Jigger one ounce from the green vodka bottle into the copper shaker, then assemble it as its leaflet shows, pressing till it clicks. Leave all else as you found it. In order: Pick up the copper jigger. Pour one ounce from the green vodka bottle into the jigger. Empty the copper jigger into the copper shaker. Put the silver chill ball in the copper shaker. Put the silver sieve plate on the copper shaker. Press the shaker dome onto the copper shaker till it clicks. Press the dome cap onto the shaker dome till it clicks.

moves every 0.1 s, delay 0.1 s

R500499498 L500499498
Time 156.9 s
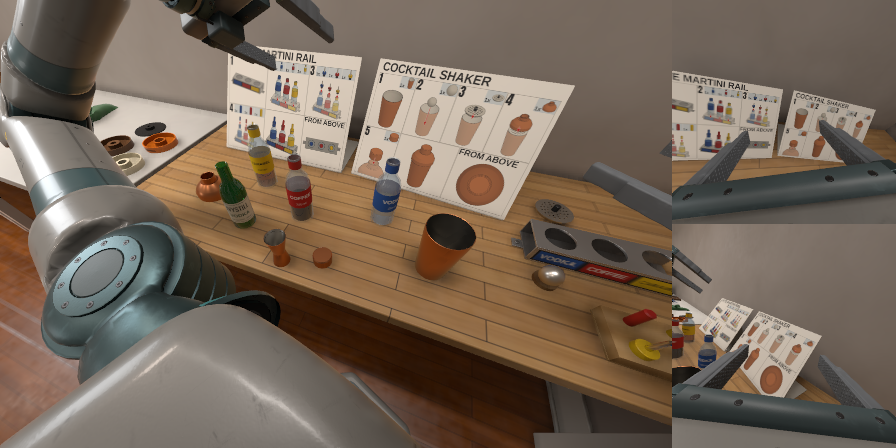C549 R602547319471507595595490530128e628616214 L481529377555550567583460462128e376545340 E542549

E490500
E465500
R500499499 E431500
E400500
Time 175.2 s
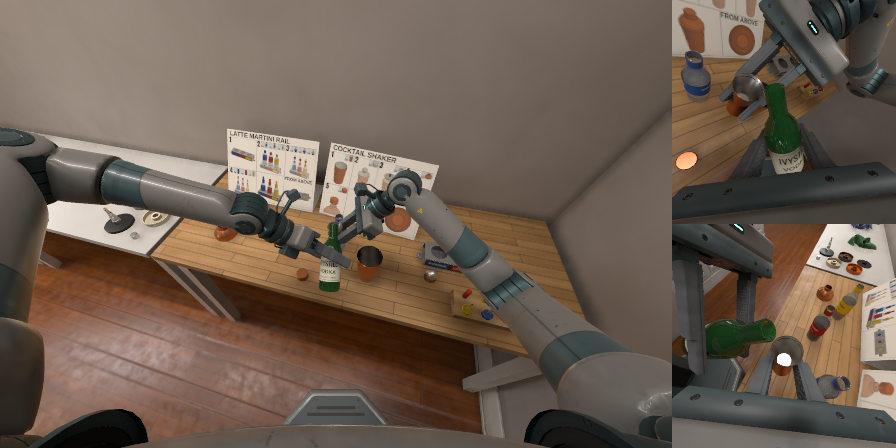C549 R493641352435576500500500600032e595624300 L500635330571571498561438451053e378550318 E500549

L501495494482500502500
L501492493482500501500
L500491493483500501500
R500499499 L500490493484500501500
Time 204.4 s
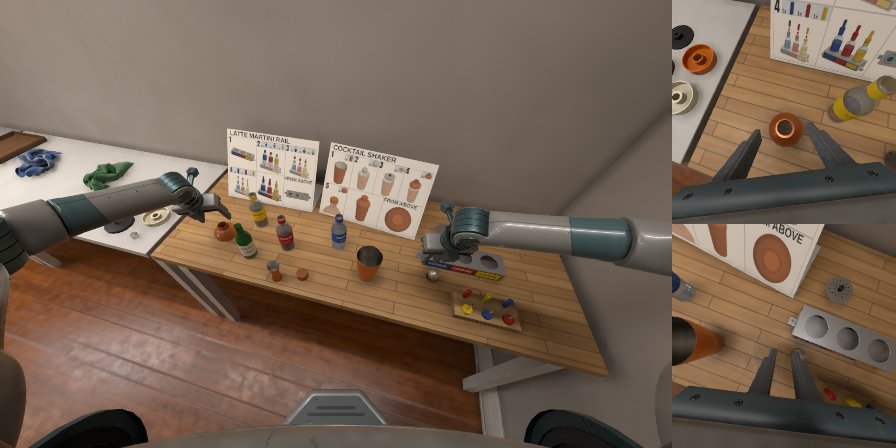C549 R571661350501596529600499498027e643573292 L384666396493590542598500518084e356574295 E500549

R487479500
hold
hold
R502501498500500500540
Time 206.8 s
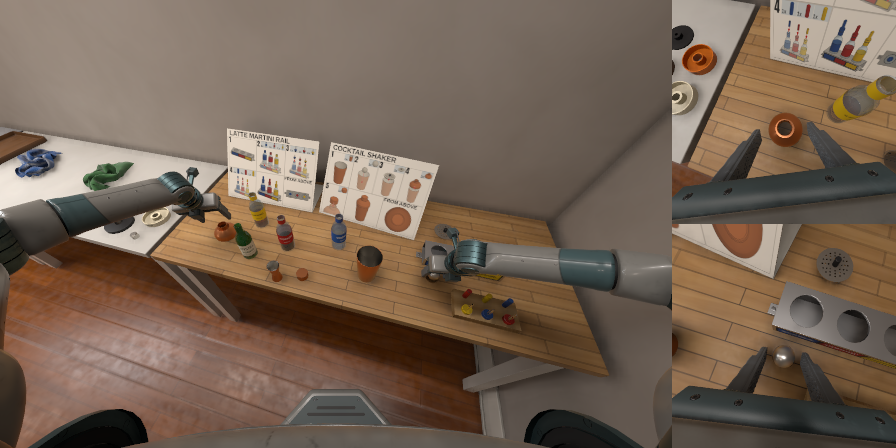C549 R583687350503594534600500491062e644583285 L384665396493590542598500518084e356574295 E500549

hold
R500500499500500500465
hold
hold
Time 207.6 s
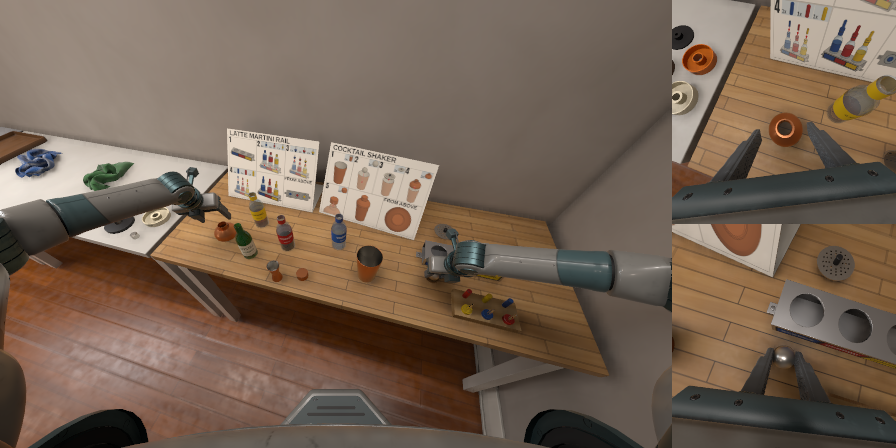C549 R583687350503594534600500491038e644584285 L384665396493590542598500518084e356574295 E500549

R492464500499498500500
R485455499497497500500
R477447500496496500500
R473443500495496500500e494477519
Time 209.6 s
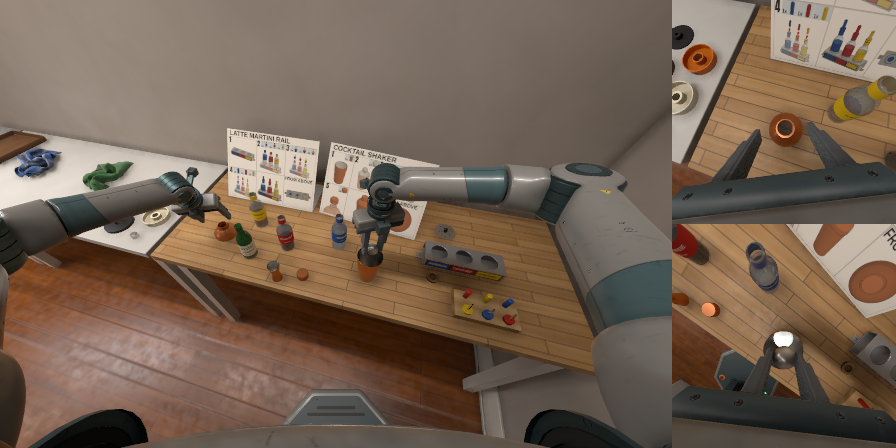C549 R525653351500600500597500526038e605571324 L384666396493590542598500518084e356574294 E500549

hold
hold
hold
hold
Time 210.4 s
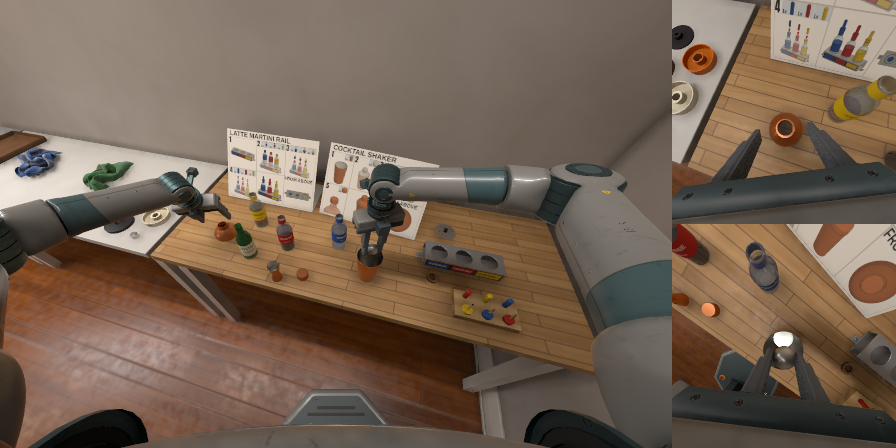C549 R525653351500600501597500526038e605571324 L384665396493590542598500518084e356574294 E500549

R501511499499499500500
R501523498
R501533498
R501535498
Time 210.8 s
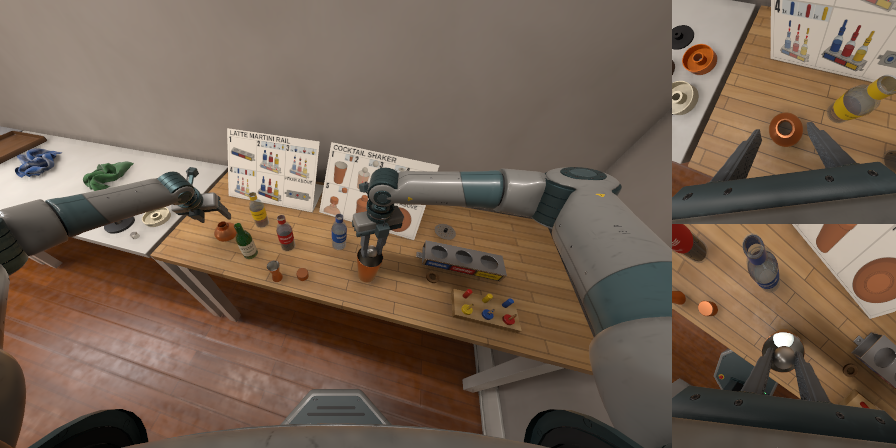C549 R525658351500600499596500527038e604573324 L384665396493590542598500518084e356574294 E500549

R501530499
R501523499501500500510
R501513499501500500506
hold
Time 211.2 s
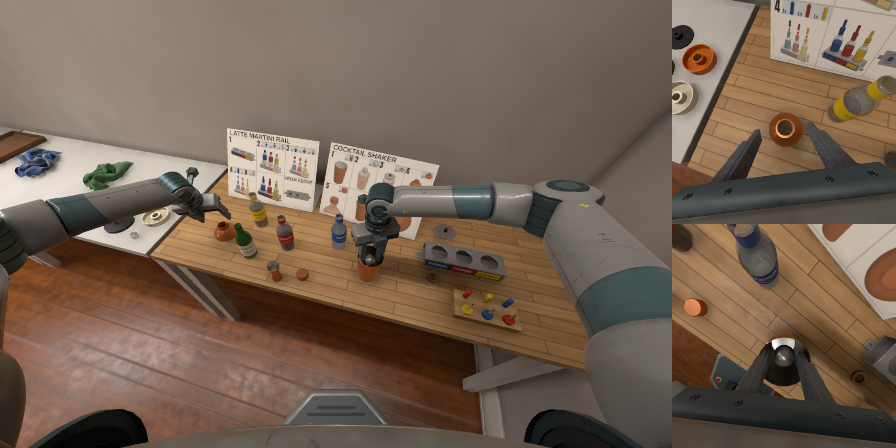C549 R525668351500600500596500527047e603580323 L384665396493590542598500518084e356574294 E500549

hold
hold
hold
R501498499
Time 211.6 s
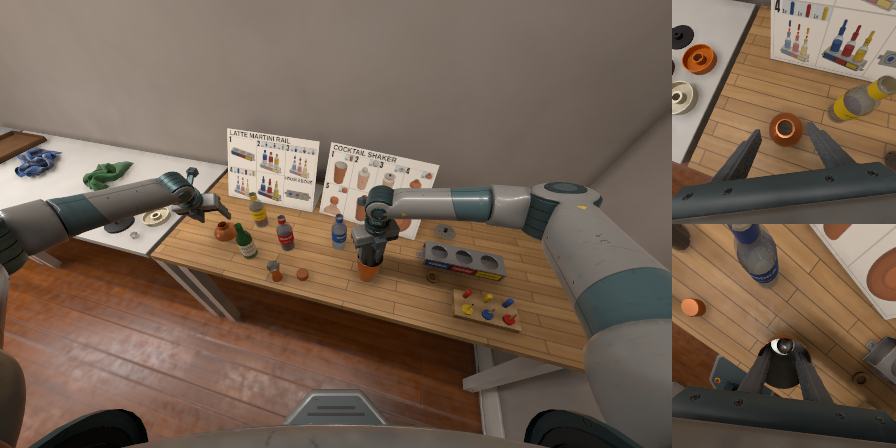C549 R525669351500600500596500527044e603581323 L384666396493590542598500518084e356574294 E500549

R501493499
R501487499e500490503
R501478499
R501471499
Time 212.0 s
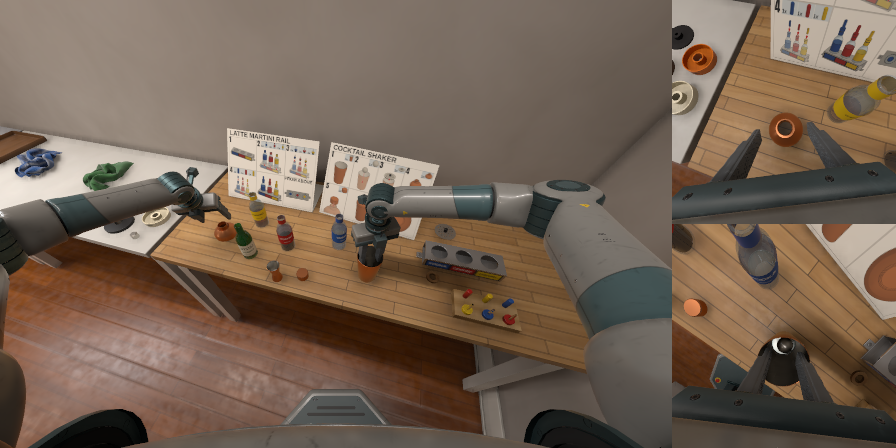C549 R525667351500600500596500527044e603579323 L384665396493590542598500518084e356574294 E500549

R501465499
R504464500500501500506
R520470509503502500500
R537477519506504501509
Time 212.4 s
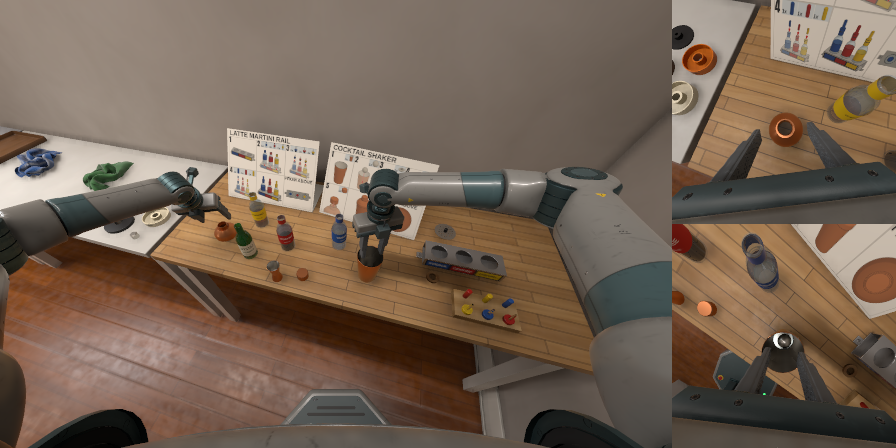C549 R526655352500600501596500526051e605573324 L384666396493590542598500518084e356574294 E500549

R552483527509506501500
R558486530511507501506
R559488531511507501500e539489475
R559490531511507501507e537490474
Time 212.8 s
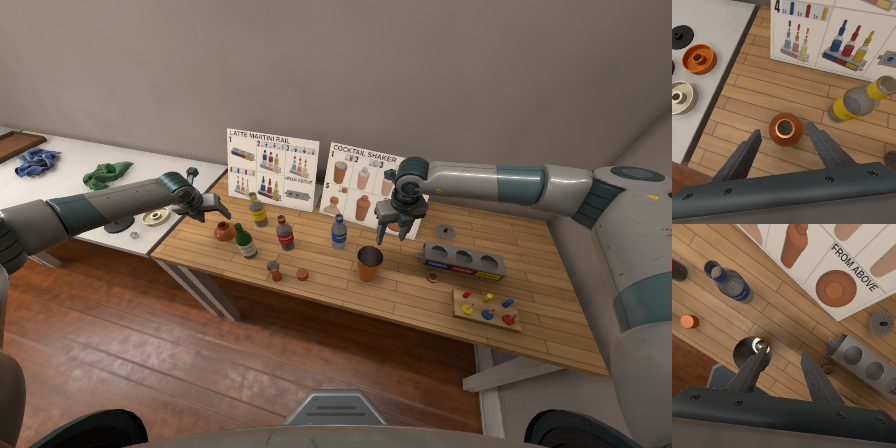C549 R542650361499599511598499519063e617568318 L384665396493590542598500518084e356574294 E500549

R559492532511507501500
R559495532512507501505
R560498532512507501500
R560501531512507500503
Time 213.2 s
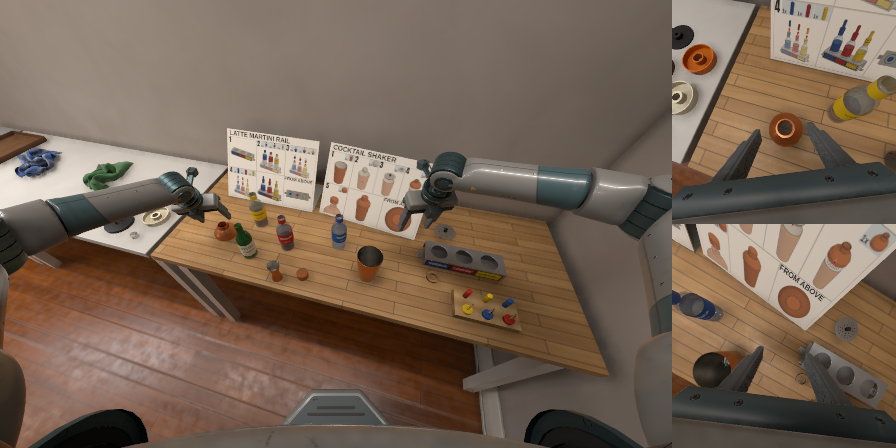C549 R562647373499597524599498511075e630565308 L384665396493590542598500518084e356574294 E500549

R559506531511506500500
R558512530511506500504e518504479
R555520529511506501500
R553527527511506501500
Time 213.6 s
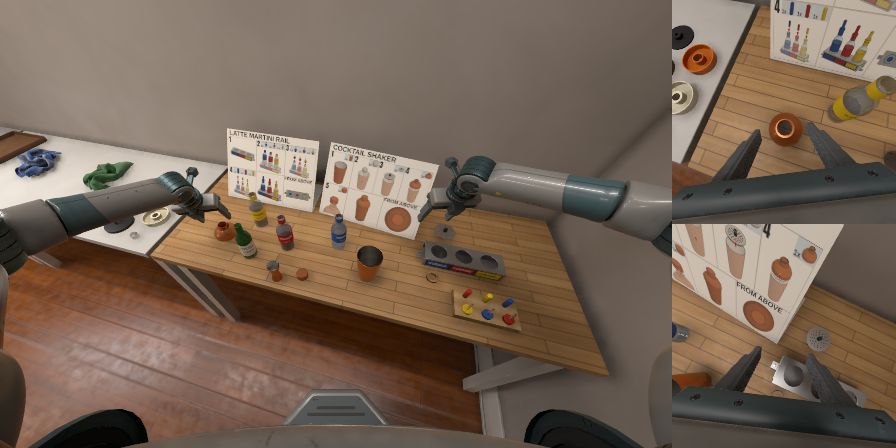C549 R582650384501593536600498503082e638567300 L384665396493590542598500518084e356574294 E500549

R549534525510506501500
R546538524510506500500
R541538521509505500500
R535535518508504500500
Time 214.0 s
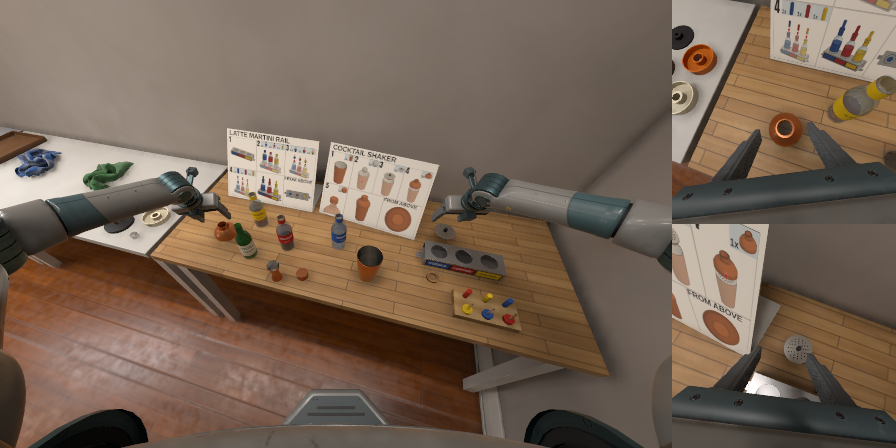C549 R601664394503588547600499495082e641574294 L384665396493590542598500518084e356574294 E500549

R528527514506503500500
R520520510505502500500
R512511506
R505505502502501500500
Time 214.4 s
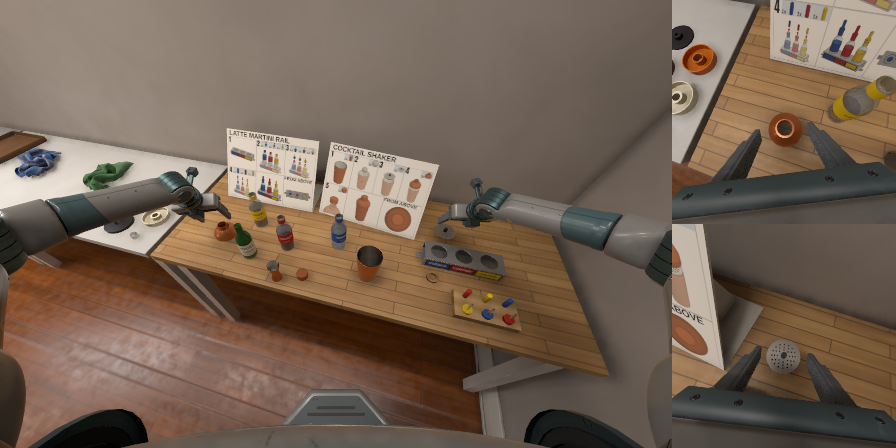C549 R609671398504585552600500492082e640578293 L384665396493590542598500518084e356574294 E500549

hold
hold
hold
hold
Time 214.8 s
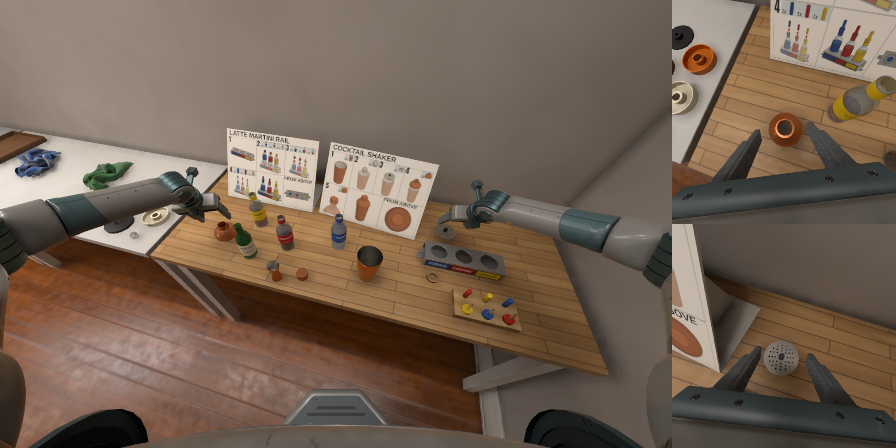C549 R610672399504585553600500492082e640579293 L384665396493590542598500518084e356574294 E500549

hold
hold
R499498499
hold
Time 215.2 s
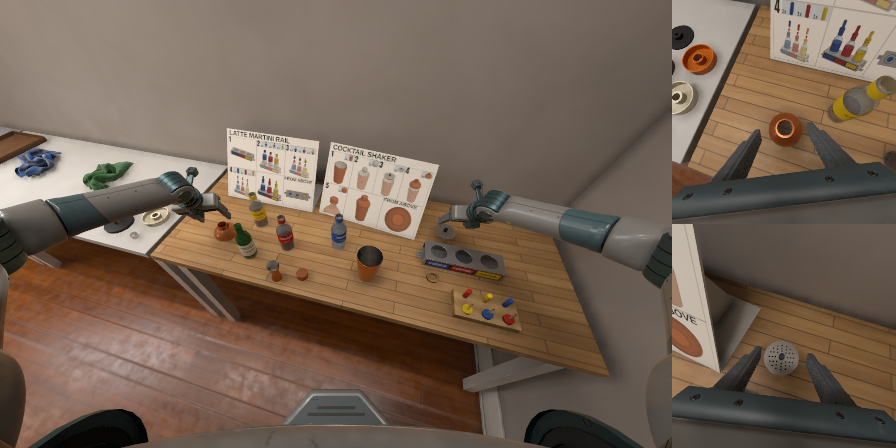C549 R610672399504585553600500492082e640579293 L384665396493590542598500518084e356574294 E500549

hold
hold
R498511500500500500473e493504507
R497523501500500500462
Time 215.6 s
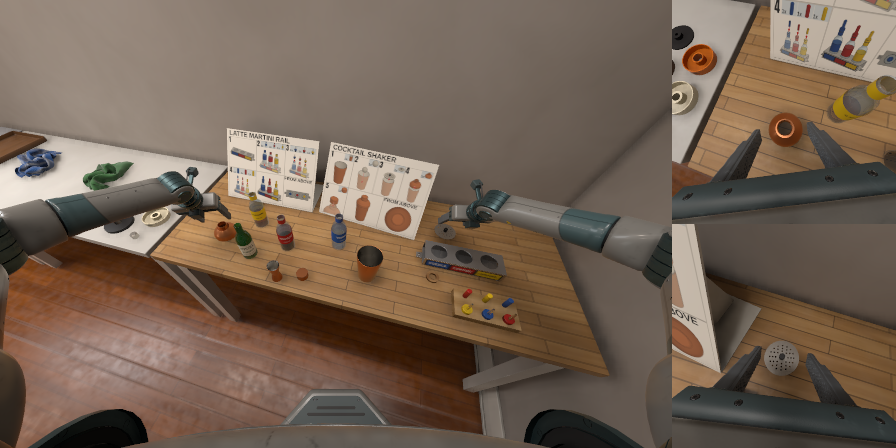C549 R609672399504585553600500492082e640579293 L384665396493590542598500518084e356574294 E500549

R497531503
R498529506
R500523506
R500518505
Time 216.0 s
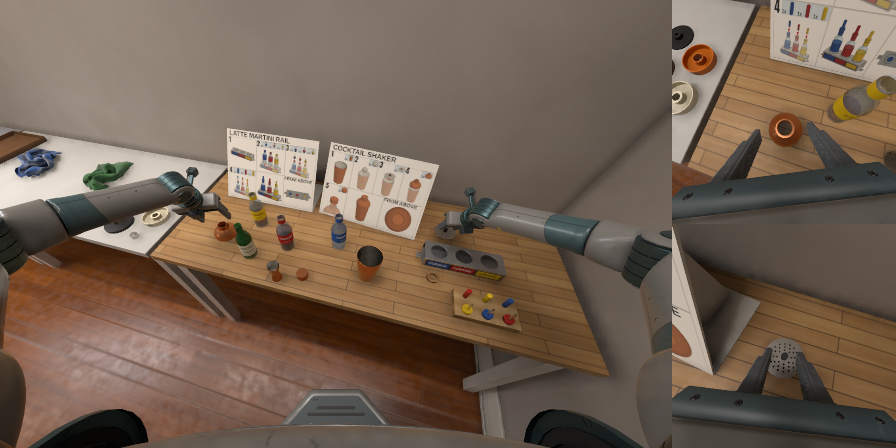C549 R609682400504585553600500492044e637583296 L384665396493590542598500518084e356574294 E500549

R501510503
hold
hold
R500499499500500500460
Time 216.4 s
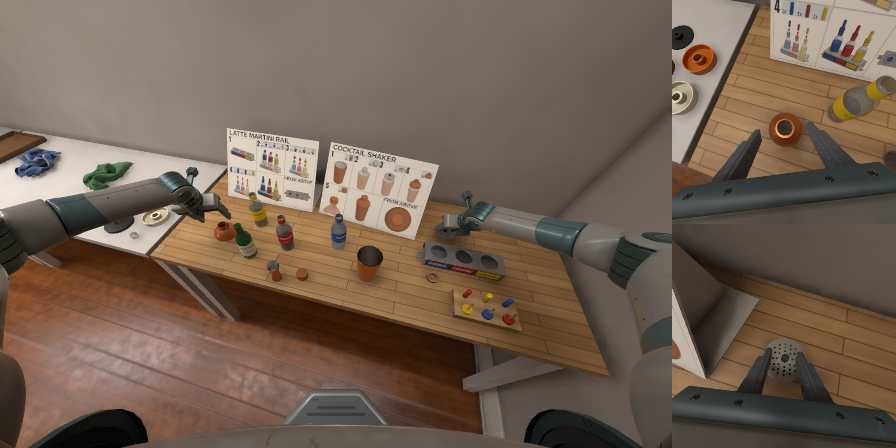C549 R609686402504585553600500492044e634586297 L384665396493590542598500518084e356574294 E500549

R500499499500500500460
R500499499500500500476
hold
R499497499
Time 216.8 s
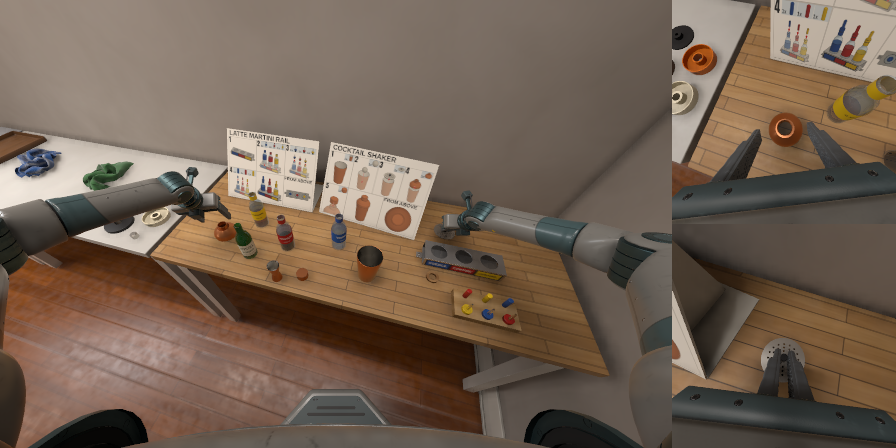C549 R609686402504585553600500492012e634586297 L384665396493590542598500518084e356574294 E500549

R499489499
R498478498
R493465494500498500500e510481497
R484456490500496500500e513476495
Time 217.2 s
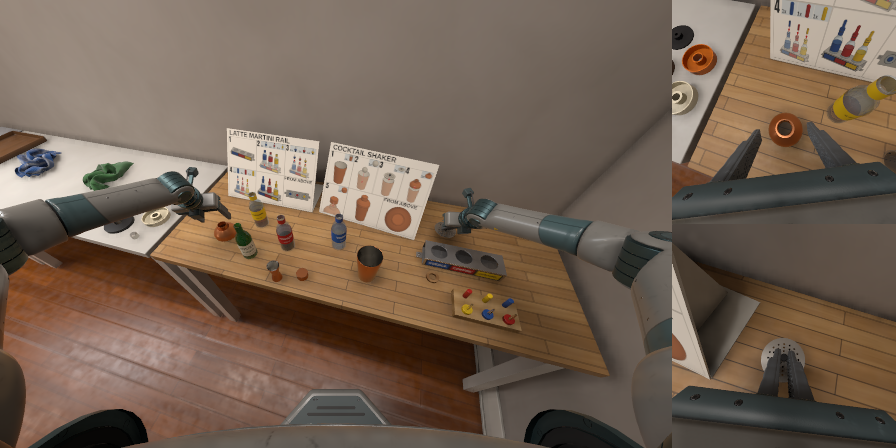C549 R608682401504585553600500492012e635585297 L384665396493590542598500518084e356574294 E500549

R477449486500494500500e514474494
R472446484500493501500e514474493
R471444483500492501500
R470444482499492500500
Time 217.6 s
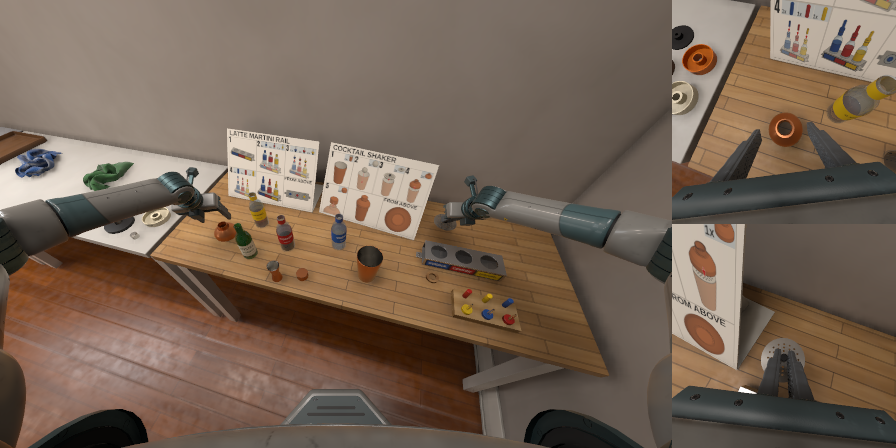C549 R601665397501585553600500499012e640576294 L384665396493590542598500518084e356574294 E500549

R468444481499491500500
R465446480499491500500
R460453477500490501500
R454461474500488500500e501485502
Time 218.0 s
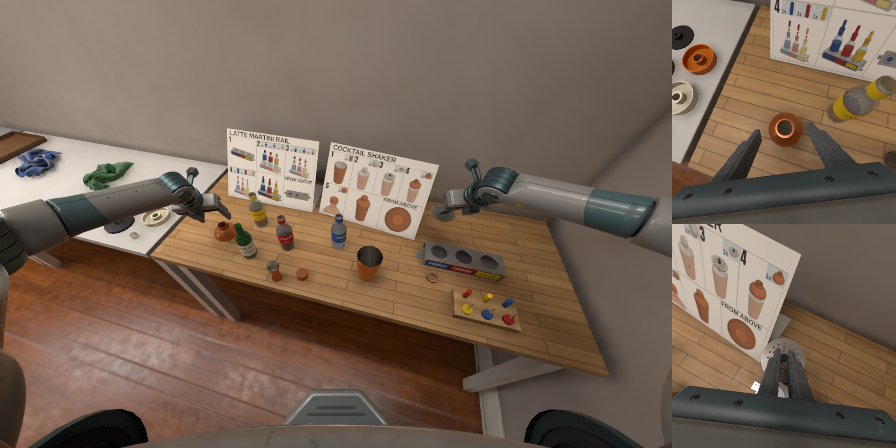C549 R590647391496585553600500509012e644568291 L384665396493590542598500518084e356574294 E500549

R449471471500487500500e498487506
R445481469499486500500
R442491467499485501500
R442498466499485501500
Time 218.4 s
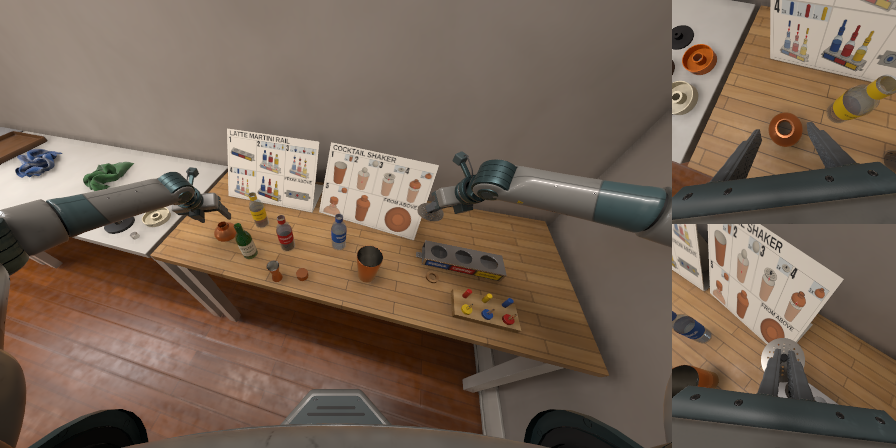C549 R570637380486585551597500526012e644564293 L384665396493590542598500518084e356574295 E500549

R442505466500485500500
R443511466500485500500e485512517
R445517467500485500500e482513519
R446522468500486501500e481515519
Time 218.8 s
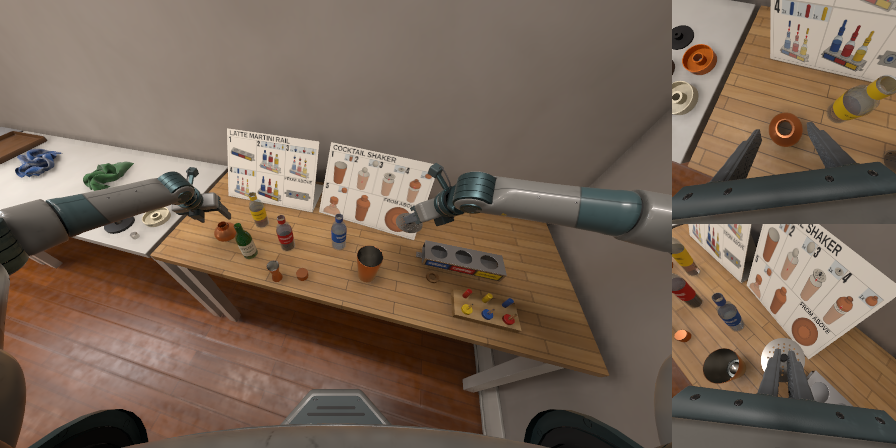C549 R552639370479585548591500541012e641566296 L384665396493590542598500518084e356574294 E500549

R451523470500487501500
R458522474500489501500
R467519478500491500500
R476514484500493500500
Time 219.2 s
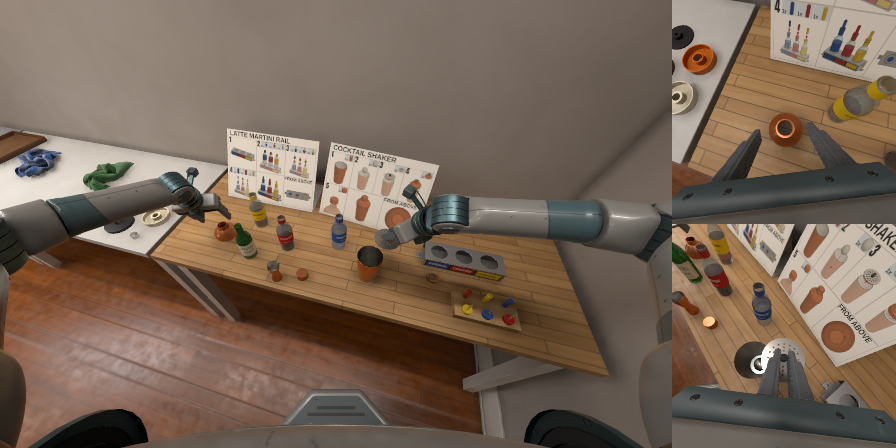C549 R535648359471585544584500555012e634574303 L384666396493590542598500518084e356574294 E500549

R486508490
hold
hold
hold
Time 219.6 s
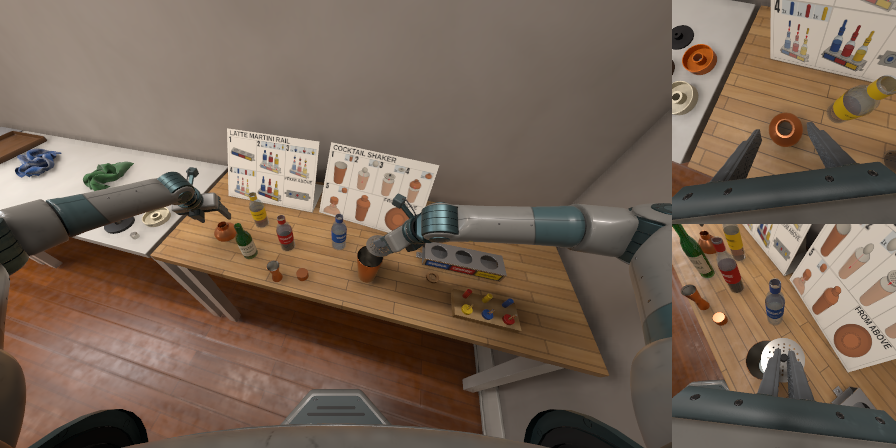C549 R531650357469585543582500558012e632576304 L384666396493590542598500518084e356574294 E500549

hold
hold
hold
R501499499
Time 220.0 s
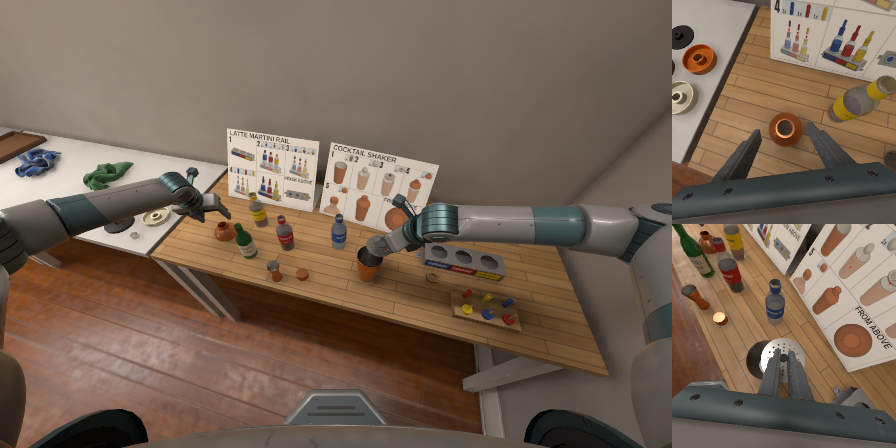C549 R531650357469585543582500558012e632576304 L384666396493590542598500518084e356574294 E500549

hold
hold
R493500493
R485502487
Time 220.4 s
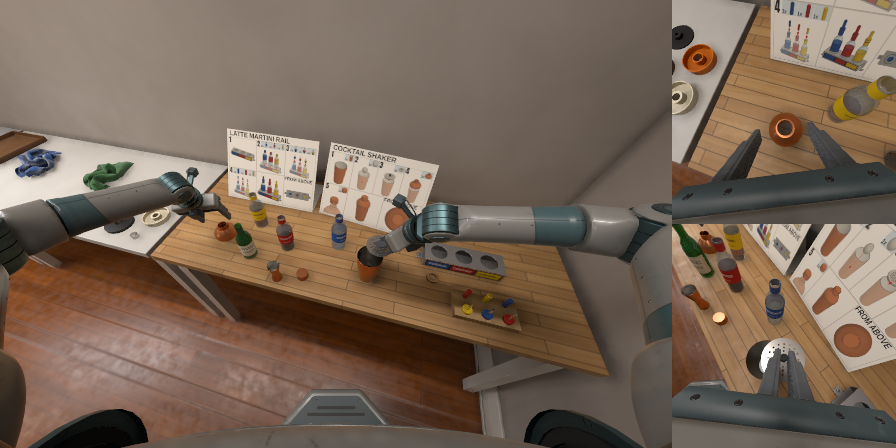C549 R531650357469585543582500558012e632576304 L384666396493590542598500518084e356574294 E500549

R481503484
R483504486
R489506491
R494509494e494505504
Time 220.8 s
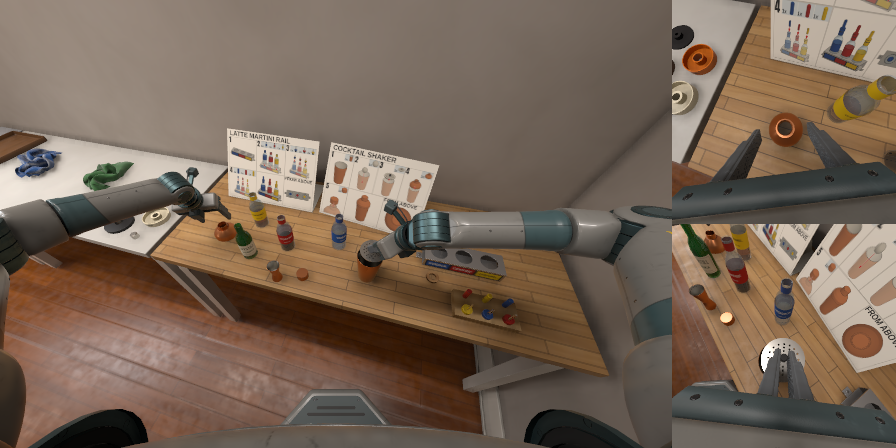C549 R525652352470585543582500558012e628580306 L384666396493590542598500518084e356574294 E500549

R498510497
R500509499
R501508499
R501507499
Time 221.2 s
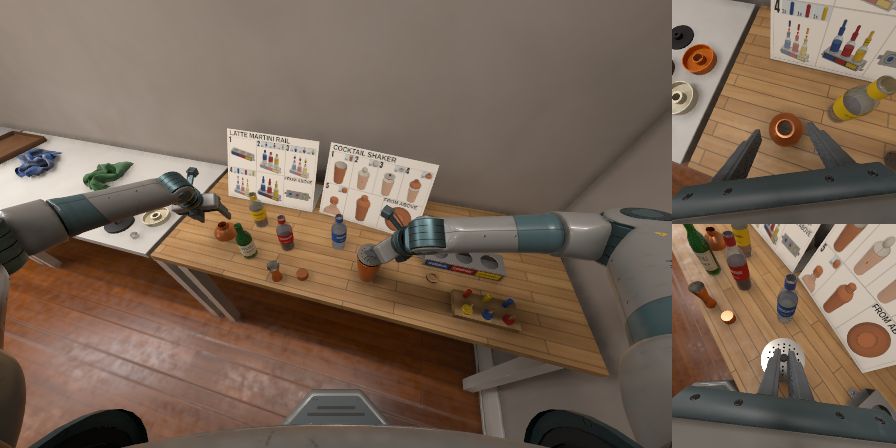C549 R524655352469585543582500558012e627581307 L384665396493590542598500518084e356574294 E500549

R501505499
hold
hold
hold
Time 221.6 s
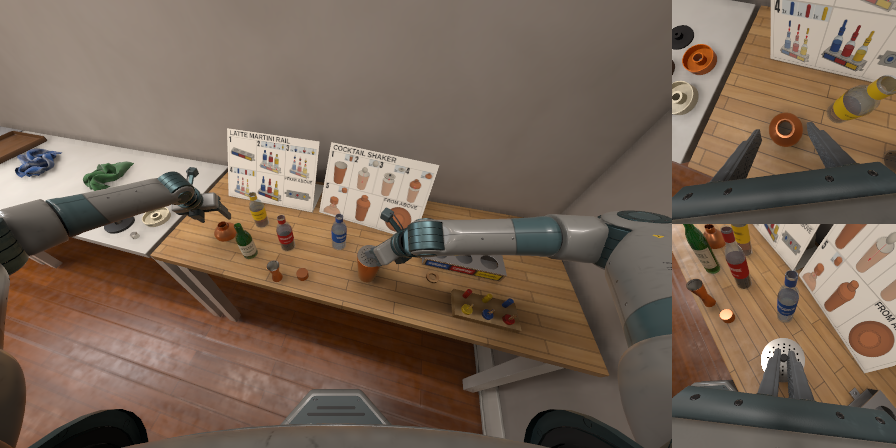C549 R524657352469585543582500558012e627582306 L384665396493590542598500518084e356574294 E500549

L500510504500500500485
R501500499500500500526 L499521509500500500478
L498529511
L498529510
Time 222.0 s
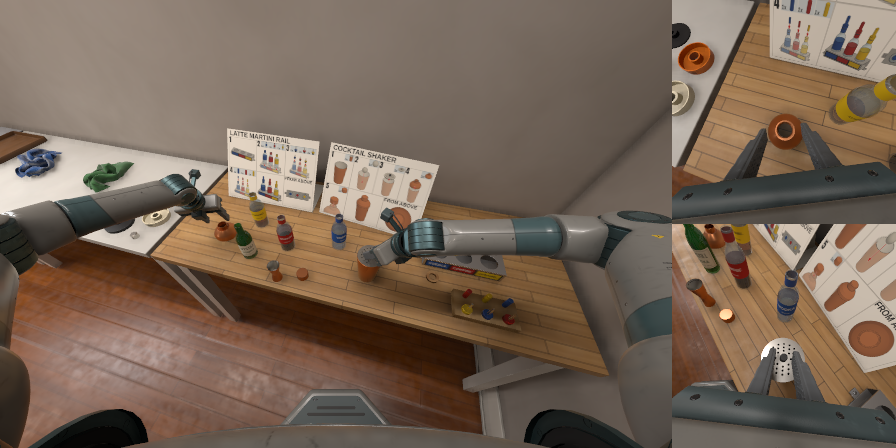C549 R525657352469585543582500558038e627582306 L383671399493591542598500518062e359577297 E500549

L499524508
L500519505500500500500
L500511502
hold
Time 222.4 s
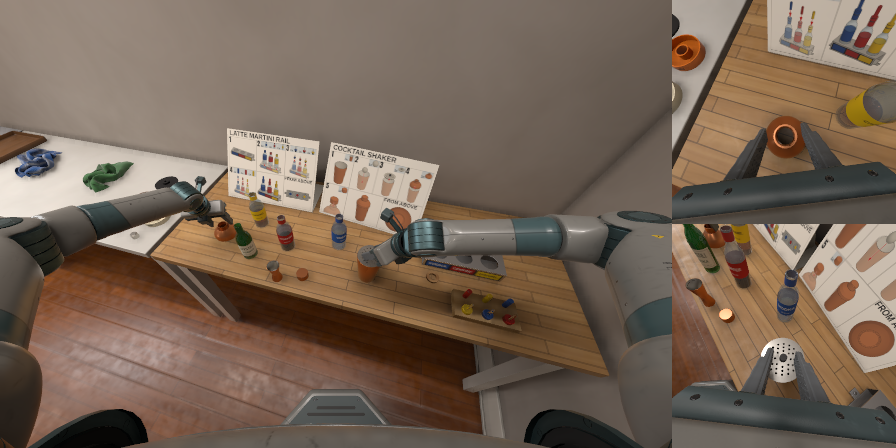C549 R525657352469585543582500558038e627582306 L383679401493591541598500518062e362581299 E500549

hold
R500499499 L500498499500500501460
hold
hold
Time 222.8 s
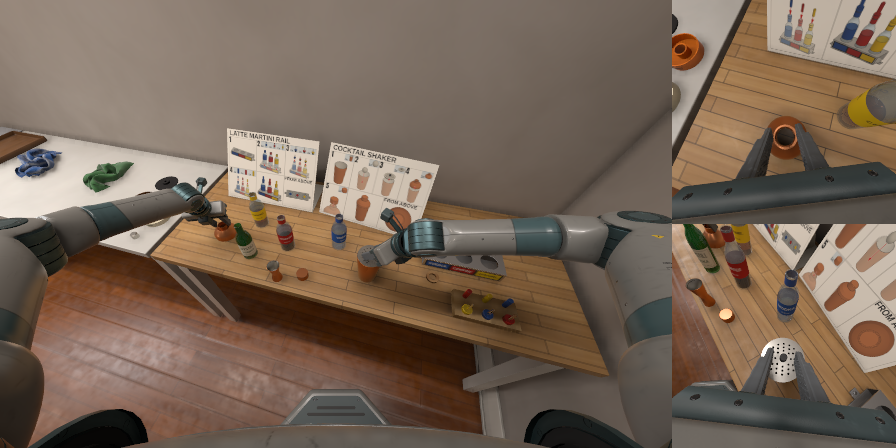C549 R525657352469585543582500558038e627582306 L383679401493591541598500518035e363582300 E500549

hold
R501497498 L501497499
R504485495 L501488499
R511474491501500500510 L502477498
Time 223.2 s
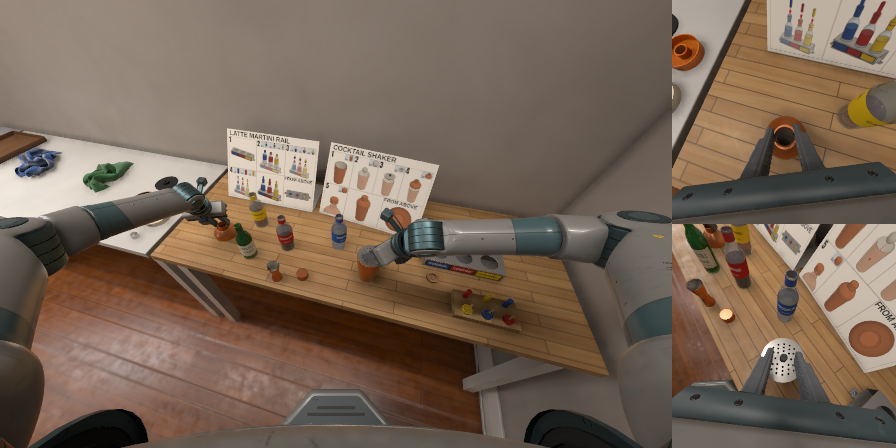C549 R525657352469585543582500558038e627582306 L383679401492591541598500518035e363581300 E500549

R527474484501500501500 L508462495500502500500
R543482478501500501510e541481464 L515452491500504499500
R556491474502500502500e548481450 L521445487500506499500
R560496473502500502508 L525441486500507500500
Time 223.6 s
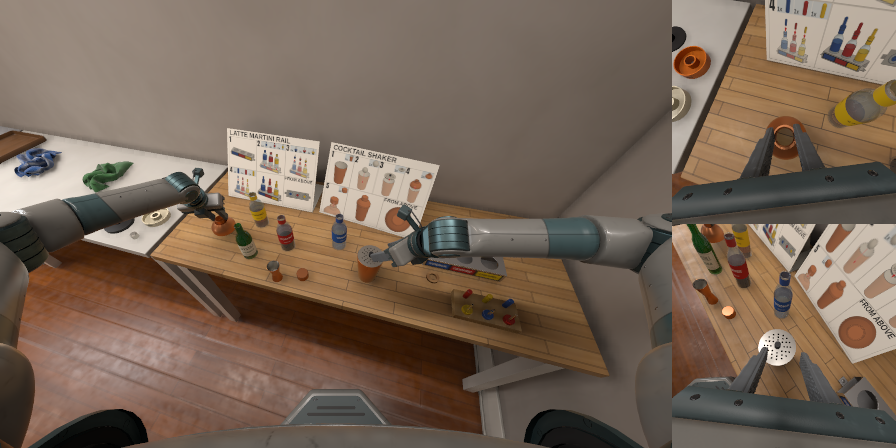C549 R535649347469584544582500558059e635578300 L386667400494591542599500515035e360577298 E500549

R557499474502500502500 L527440485500508500500
R550499478502500501503 L527439485500508500500e491473496
R539499483 L527440485499508500500e492472496
R529500487501500500500 L527440484499508500500e495473499
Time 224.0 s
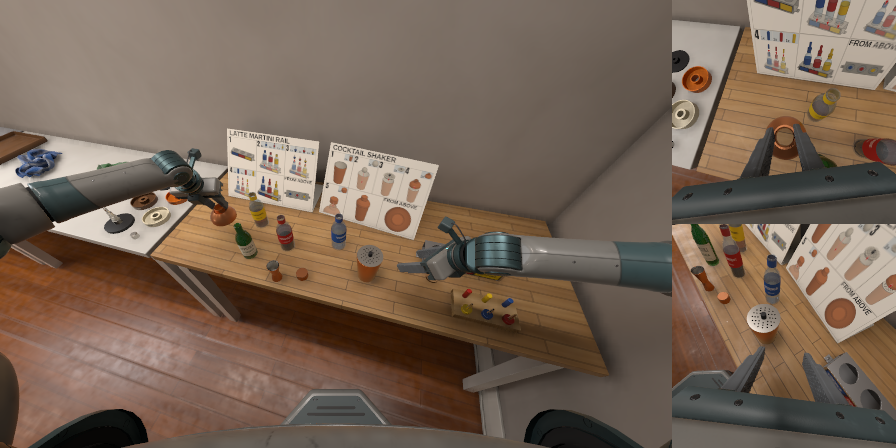C549 R553649339467582546582500558070e650572280 L394646395497590543600500506035e354567295 E500549

R517500492 L531444483499509500500e497476500
L537448482499510499500e499480501
L545457480500510500500e504483507
L552466478500510500500
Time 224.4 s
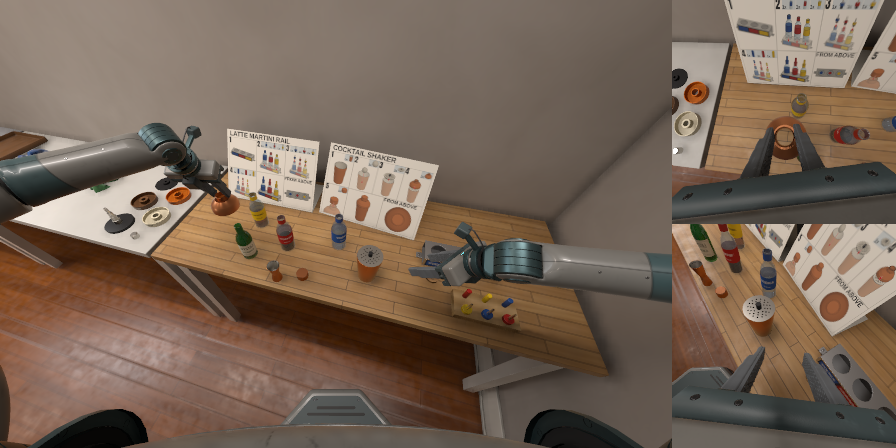C549 R559649337467582547582500558070e655569272 L405628390502591542600500496035e352559294 E500549

L558479476500511500500
L562488476499511499500
L564495476499511499500
L564498476500510500500
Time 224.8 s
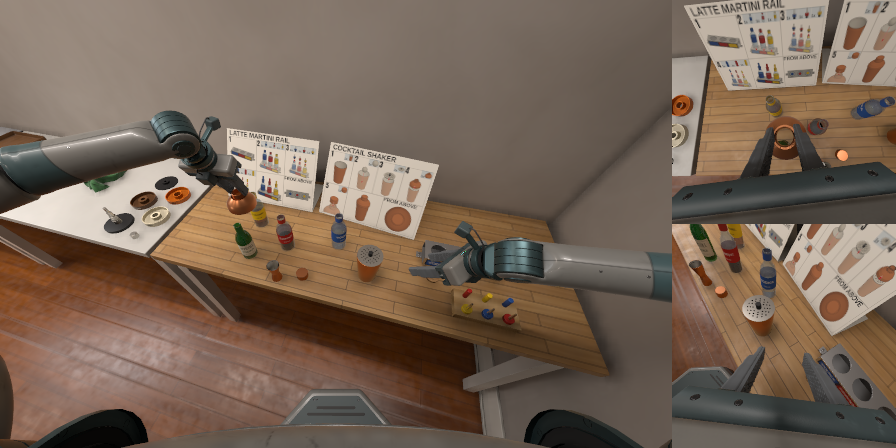C549 R559648337467582547582500558070e655569271 L425620382507591542599500483035e355555298 E500549

L564499476500510500500
L564500476500510500500e527501527
L564501476500510499500e531502528
L563504477500510500500e534503529
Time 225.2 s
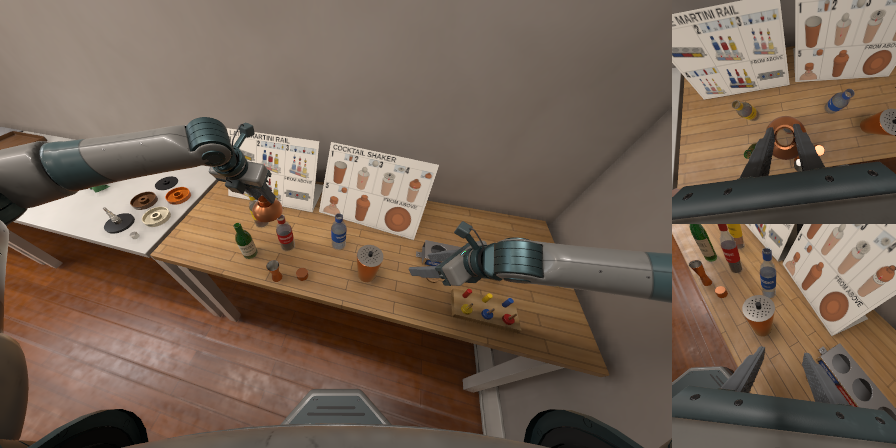C549 R559649337467582547582500558070e655569271 L448620375512591541596500472035e363556306 E500549

L563507478500510500500e536507529
L563510479500509499500e540509529
L562513480500508499500
L561516480500507499500
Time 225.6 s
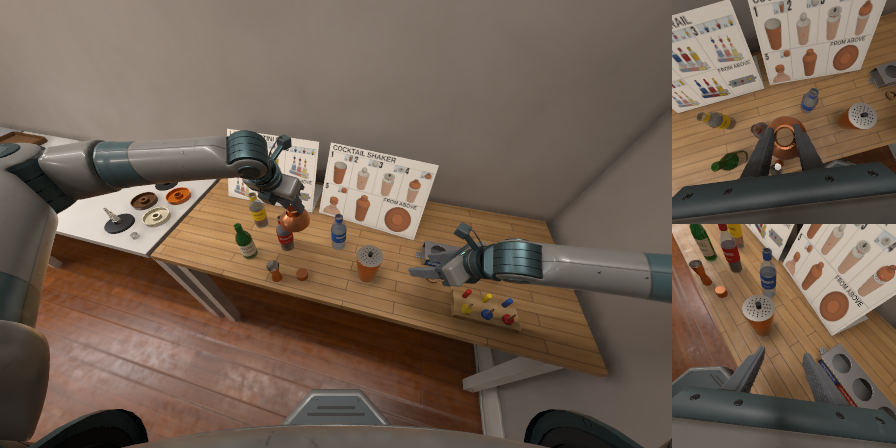C549 R559649337467582547582500558070e655569271 L470624368516591539592500461035e375558316 E500549

L560519480500507500500
L560521481500507500500
L560521482500507500500
L560520481500507499500
